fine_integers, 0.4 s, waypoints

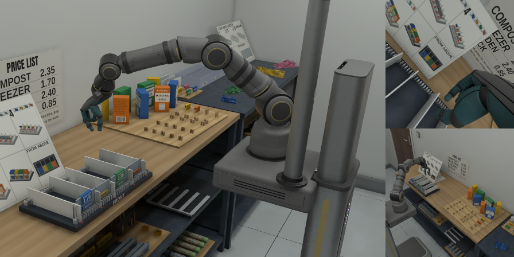R 555 264 196, -23 -7 -97, 97 -3 -23, 9, tips 13 23 104, 13 54 105, 5 37 63. Base. Camera -313 1389 757, 40 -84 -36, -89 -45 6
55501,26432,19597,-21485,-21081,3215,932,1272,2350,10406,1302,5429,10507,510,3654,6258,0,0,0

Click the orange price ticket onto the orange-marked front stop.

59733,9936,21076,-20438,-20471,3638,991,1273,2313,10401,1335,5446,10514,506,3670,6266,-4,17,-1
